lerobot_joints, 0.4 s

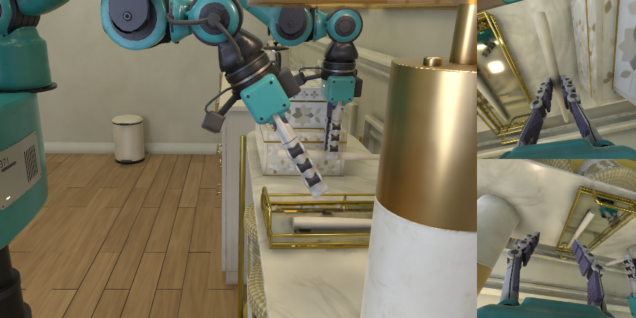R joints 3 36 153 3 58 -5, 624 -201 1006, 53 1 -85, -2 100 0, 70. L joints -8 64 122 -3 90 8, 724 96 953, 0 6 -100, 1 100 6, 17. Torso joints 284. Camera 507 -801 1230, 2 95 -32, 100 -2 1
{"right_j1.pos": 3.1, "right_j2.pos": 36.2, "right_j3.pos": 153.3, "right_j4.pos": 2.6, "right_j5.pos": 57.8, "right_j6.pos": -5.0, "right_grip.pos": 60, "left_j1.pos": -7.9, "left_j2.pos": 64.4, "left_j3.pos": 121.9, "left_j4.pos": -3.3, "left_j5.pos": 90.2, "left_j6.pos": 7.6, "left_grip.pos": 15, "t1.pos": 284.1}

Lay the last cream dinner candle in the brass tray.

{"right_j1.pos": 3.2, "right_j2.pos": 36.1, "right_j3.pos": 153.3, "right_j4.pos": 2.6, "right_j5.pos": 57.8, "right_j6.pos": -5.1, "right_grip.pos": 60, "left_j1.pos": -8.6, "left_j2.pos": 64.4, "left_j3.pos": 120.9, "left_j4.pos": -3.0, "left_j5.pos": 90.2, "left_j6.pos": 8.3, "left_grip.pos": 11, "t1.pos": 284.1}
